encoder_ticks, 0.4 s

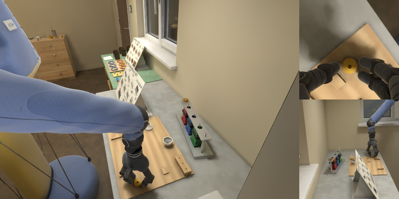R joints 82 74 -122 104 -53 -11 -20, 532 -592 780, -2 0 -100, -73 69 1, 36, tips 0 -30 176, 15 28 178, -15 29 178. Torso joints 847. Base. Camera 462 -1011 1471, 27 79 -54, 94 -34 -4
2981,2889,661,3233,1450,1920,1826,36,0,-30,176,15,28,178,-15,29,178,847,0,0,2048

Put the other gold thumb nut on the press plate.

2974,2883,656,3226,1464,1919,1823,36,0,-30,176,15,28,178,-15,29,178,847,0,0,2048
